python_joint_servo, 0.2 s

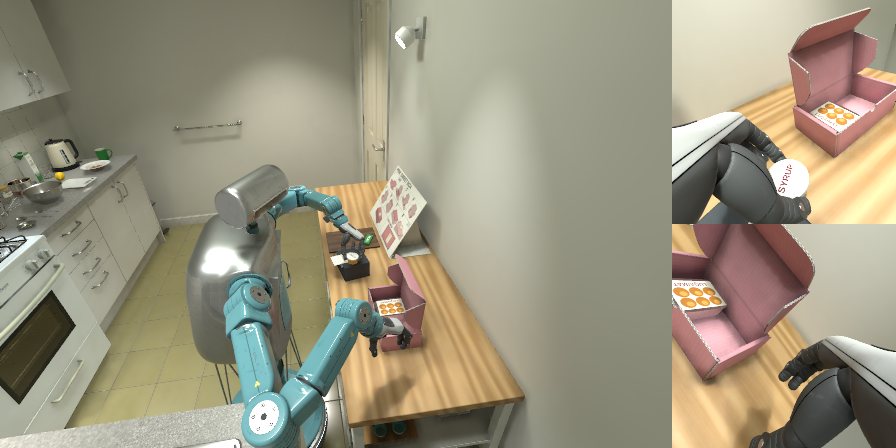R joints 54 79 -34 133 70 -73 36, 440 -302 130, 0 0 -100, 97 25 0, 66, tips 15 6 124, 21 87 126, 4 87 125. L joints 69 65 -57 135 74 -61 62, 415 135 122, -20 -46 -87, -96 28 7, 23, tips 15 -20 124, 15 -71 125, 6 -45 63. Torso joints 258. Base. Camera 268 -893 911, 7 85 -52, 99 -13 -6
right.servo_j([0.943, 1.380, -0.593, 2.326, 1.224, -1.277, 0.637])
right.gripper.move(0.066)
right.move_thumb(0.015, 0.006, 0.124)
right.move_index(0.021, 0.087, 0.126)
right.move_middle(0.004, 0.087, 0.125)
left.servo_j([1.211, 1.129, -0.997, 2.352, 1.286, -1.060, 1.089])
left.gripper.move(0.023)
left.move_thumb(0.015, -0.020, 0.124)
left.move_index(0.015, -0.071, 0.125)
left.move_middle(0.006, -0.045, 0.063)
torso.move(0.258)
base.move(0.000, 0.000, 0.000)

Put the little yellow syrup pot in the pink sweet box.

right.servo_j([0.942, 1.382, -0.593, 2.326, 1.225, -1.274, 0.637])
right.move_middle(0.004, 0.088, 0.125)
left.servo_j([1.252, 0.916, -1.039, 2.337, 1.162, -1.171, 1.224])
left.gripper.move(0.008)
left.move_thumb(0.016, -0.031, 0.122)
left.move_index(0.016, -0.059, 0.123)
